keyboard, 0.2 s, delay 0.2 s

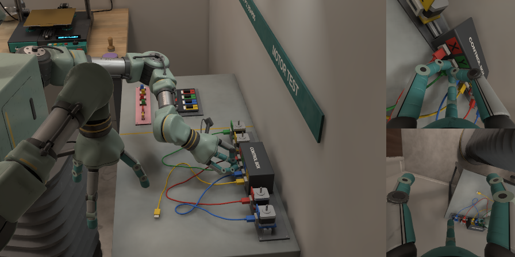R -180 617 715, 0 100 0, 13 0 99, 142, tips 0 -82 147, 71 41 147, -71 41 147. L 113 863 1124, 79 60 10, 60 -80 8, 2, tips 0 -2 141, 12 0 144, -12 -2 144. Base. Camera 914, -1 55 84, 100 1 0

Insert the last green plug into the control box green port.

L> f2 x2
